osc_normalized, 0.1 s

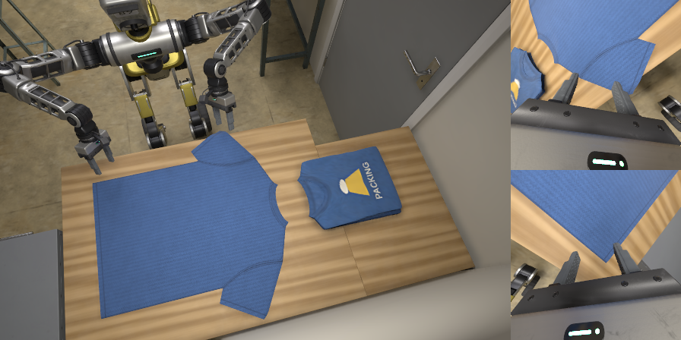R 502 -252 116, 46 -4 -89, 70 -60 39, 62. L 496 206 159, 54 -5 -84, -75 -47 -46, 62. Base. Camera 1104 92 1223, -35 14 -93, 32 95 3

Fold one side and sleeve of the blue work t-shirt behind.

[0.007, -0.030, -0.035, 0.055, -0.024, -0.098, -0.10, -0.021, -0.011, -0.052, -0.065, 0.001, 0.091, -0.10, 0.000, 0.000, 0.000]
